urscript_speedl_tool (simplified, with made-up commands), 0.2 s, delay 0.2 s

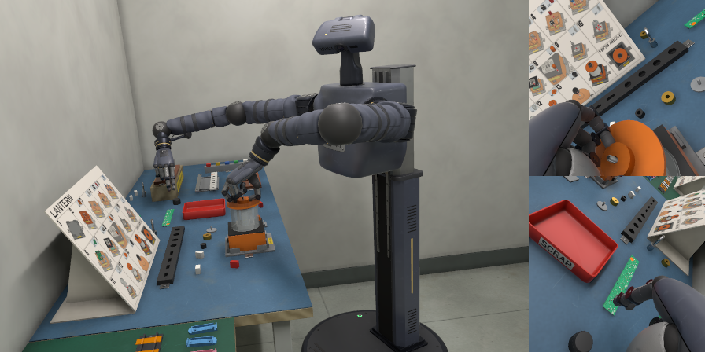R -403 471 1750, 0 100 0, 17 0 -99, 96, tips 15 -10 124, 23 99 126, 6 103 125, -10 40 66, -22 39 59. L -98 422 1282, 0 100 2, 100 0 8, 19, tips 17 -23 107, 17 -69 108, 6 -45 63, -10 -43 56, -22 -42 51. Base. Camera 555, -2 26 97, 100 9 0

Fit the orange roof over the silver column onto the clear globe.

right: speedl(in_tool([0.001, 0.002, 0.008, 0.00, 0.00, 0.00]), a=5)
right: rq_move(72)
right: set_thumb([0.001, 0.018, -0.002])
right: set_index([0.000, -0.024, 0.000])
right: set_middle([0.000, -0.033, 0.000])
right: set_ring([0.000, 0.000, 0.000])
right: set_little([0.000, 0.000, 0.000])
left: speedl(in_tool([0.001, 0.000, -0.021, 0.00, 0.00, 0.00]), a=5)
left: rq_move(197)
left: set_thumb([-0.002, 0.016, 0.003])
left: set_index([-0.004, -0.018, 0.003])
left: set_middle([0.000, 0.000, 0.000])
left: set_ring([0.000, 0.000, 0.000])
left: set_little([0.000, 0.000, 0.000])
set_base([0.000, 0.000, 0.00])
